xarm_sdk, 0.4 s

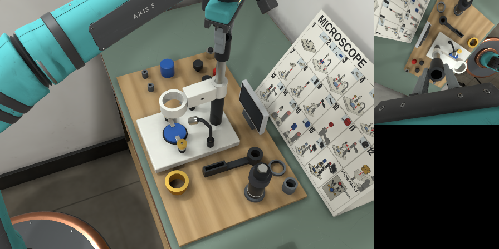R 645 293 324, 1 1 -100, -53 -85 -1, 33. Camera 488 -284 864, 8 57 -82, 99 -14 -1
arm.set_servo_cartesian([644.9, 293.4, 324.1, -179.3, -0.2, -32.0])
arm.set_gripper_position(255)

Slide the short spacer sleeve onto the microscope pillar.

arm.set_servo_cartesian([644.9, 293.9, 303.2, -179.3, -0.2, -32.0])
arm.set_gripper_position(179)
